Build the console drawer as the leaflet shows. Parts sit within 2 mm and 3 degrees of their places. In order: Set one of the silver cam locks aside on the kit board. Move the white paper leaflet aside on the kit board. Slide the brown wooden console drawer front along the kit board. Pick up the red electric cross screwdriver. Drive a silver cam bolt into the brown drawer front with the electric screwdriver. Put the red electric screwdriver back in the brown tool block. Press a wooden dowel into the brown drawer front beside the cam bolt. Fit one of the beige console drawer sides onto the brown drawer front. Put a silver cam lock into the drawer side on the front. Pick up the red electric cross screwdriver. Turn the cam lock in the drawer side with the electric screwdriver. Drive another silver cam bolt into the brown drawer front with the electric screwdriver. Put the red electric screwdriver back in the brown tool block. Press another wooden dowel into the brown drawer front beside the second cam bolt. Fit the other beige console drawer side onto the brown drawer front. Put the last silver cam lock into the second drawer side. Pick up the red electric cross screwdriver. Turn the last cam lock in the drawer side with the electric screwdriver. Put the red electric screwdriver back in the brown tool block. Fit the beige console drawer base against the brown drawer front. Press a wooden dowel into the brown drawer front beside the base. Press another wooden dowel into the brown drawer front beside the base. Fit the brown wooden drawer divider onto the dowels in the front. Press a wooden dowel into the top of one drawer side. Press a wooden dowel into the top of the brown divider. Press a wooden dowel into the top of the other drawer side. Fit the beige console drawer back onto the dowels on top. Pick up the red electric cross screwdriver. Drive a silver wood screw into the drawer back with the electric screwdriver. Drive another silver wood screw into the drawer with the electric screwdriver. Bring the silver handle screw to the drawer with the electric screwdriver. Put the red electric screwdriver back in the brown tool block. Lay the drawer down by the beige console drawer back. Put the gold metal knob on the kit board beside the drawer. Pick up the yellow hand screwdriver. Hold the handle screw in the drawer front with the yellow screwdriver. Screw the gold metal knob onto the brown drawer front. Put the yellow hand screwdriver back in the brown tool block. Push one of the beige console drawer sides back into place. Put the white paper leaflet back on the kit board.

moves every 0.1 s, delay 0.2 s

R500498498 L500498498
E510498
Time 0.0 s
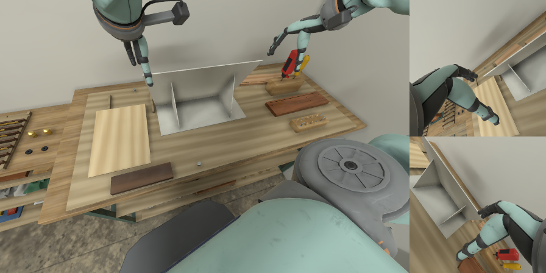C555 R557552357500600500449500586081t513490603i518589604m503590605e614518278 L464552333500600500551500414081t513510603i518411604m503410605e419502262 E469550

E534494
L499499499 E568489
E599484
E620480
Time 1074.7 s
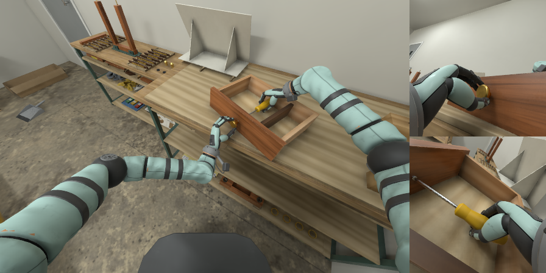C553 R561609370482597487444500583000t512532604i517544604m504541603e603572287 L524603343581499558537578450024t512480604i521442606m506444605e431594292 E500542

L499499499544500532500e497476514
L499499499544500532500
L499499499544501533500
L499499499544500533500
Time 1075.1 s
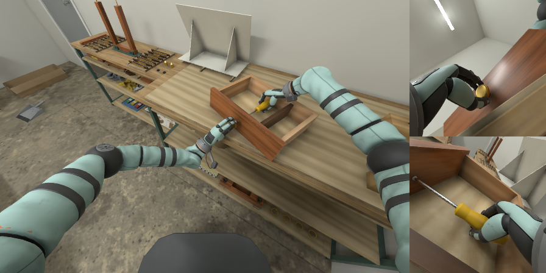C553 R561609370482597487444500583000t512532604i517544604m504541603e603572287 L524603343581499559491599513024t512479604i520441606m505443605e429586297 E500542

L499499499544500532500e493461512
L499499499544500532500
L498499499544500533500
L498499499544500533500
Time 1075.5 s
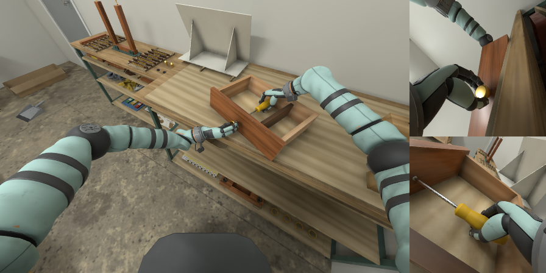C553 R561608370482597487444500583000t512532604i517544604m504541603e603572287 L524603343581499558451555568024t511479604i520442606m505443605e426572302 E500542

L499499499544500532500e498458504
L498499499540500530500t504487497i499509498m500507498
L498498499525500519500t502495499i500503499m500502499
Lt501500500i500499500m500499500
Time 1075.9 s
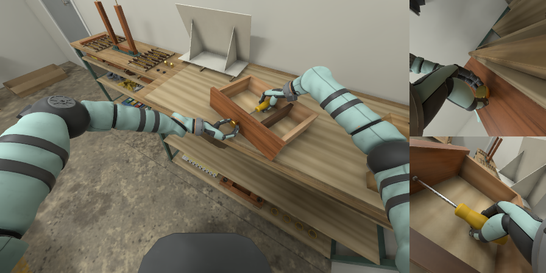C553 R561609370482597487444500583000t512532604i517544604m504541603e603572287 L524603343581499558445465576024t510479604i520442605m505443605e422550305 E500542

Lt500501500i500498500m500498500
L498499499499500500500t500501500i500498500m500498500
L499499499t500502500i500497500m500498500
Lt500503500i500496500m500497500
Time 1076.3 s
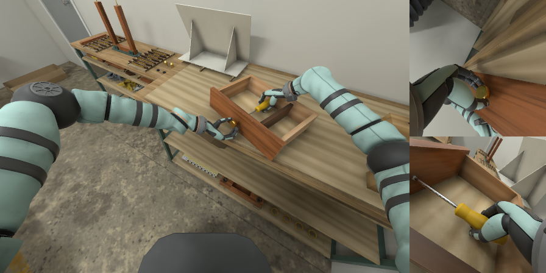C553 R561609370482597487444500583000t512532604i517544604m504541603e602572287 L523603343581500558450448570027t510481604i520441606m505441605e422549305 E500542

Lm500497500
Li500499500m500498500
Lt502501500
L499498498497500498500t502503500i500498500m500498500
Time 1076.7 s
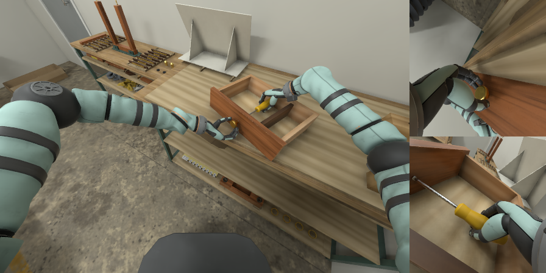C553 R561609370482597487444500583000t512532604i517544604m504541603e603572287 L523603343581501558450448570034t510484604i520437606m505437605e422548305 E500542

L499498498482500487500t502503500
L499498499466500475500
Rt504515495 L499499499459500470500t501501500
L499499499457500469500e509541496
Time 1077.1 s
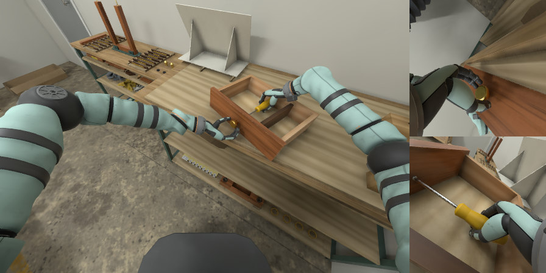C553 R561609370482597487444500583000t512532604i517544604m504541603e603572287 L524603343581501558445469578038t512486604i520435606m505435605e422551305 E500542

L498498499457499468500
L498498498458499468500e511542492
L499498498458499468500
L499498498457500468500
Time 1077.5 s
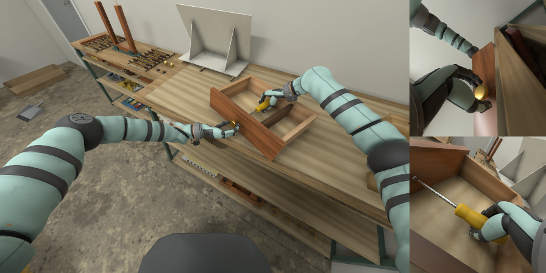C553 R561609370482597487444500583000t512532604i517545604m504541603e603572287 L524603343581501558448547572039t512486604i520435606m505435605e425567303 E500542

L498498498457500468500
L498498499457499469500e510529487
L499498499457499469500
L499498498458499468500e508522489
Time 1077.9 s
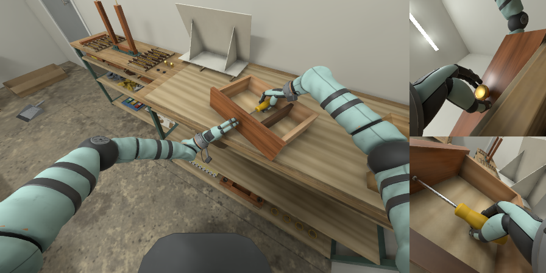C553 R561609370482597487444500583000t512532604i517545604m504541603e603572287 L524603343582501558489598514039t512486604i520435606m505435605e429585297 E500542

L499499498458499468500
L499499499457499469500
L499498499457499469500e503510493
L499498498458500469500t500497500i500503500m500503500
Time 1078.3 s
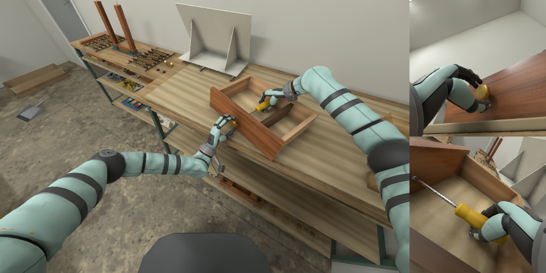C553 R561608370482597487444500583000t512532604i517545604m504541603e603572287 L523603343581500558529586459039t512486604i520435606m505435605e431592294 E500542

L499498498458500470500t500495500i500506500m500505500
L499498499460499471500t500495500m500505500e500502498
L499498499470499478500t500495500i500506500m500505500
L499498499481500487500t500496500i500505500m500505500
